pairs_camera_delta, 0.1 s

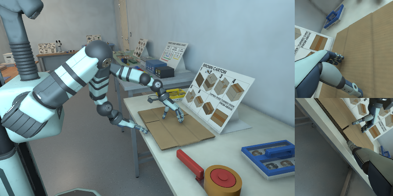R -90 190 868, 5 93 36, 95 -15 26, 24, tips 47 87 63, 23 119 83, 3 129 86, -15 121 82. L 134 115 953, 3 93 37, -89 -14 44, 81, tips 13 10 103, 18 -89 104, 3 -90 105, -11 -90 102. Base. Camera 1282, -5 -92 -38

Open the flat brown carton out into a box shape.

R: position x=+0 y=+0 z=+0 grip=+1 thumb thumb_x=+0 thumb_y=+0 thumb_z=+0 index index_x=+0 index_y=+2 index_z=-3 middle middle_x=+0 middle_y=+0 middle_z=+0 ring ring_x=+0 ring_y=+0 ring_z=+0 | L: position x=+0 y=+3 z=-1 rotation rx=+0.0 ry=+0.0 rz=-0.1 | base forward=+0 left=+0 turn_left=+0.0
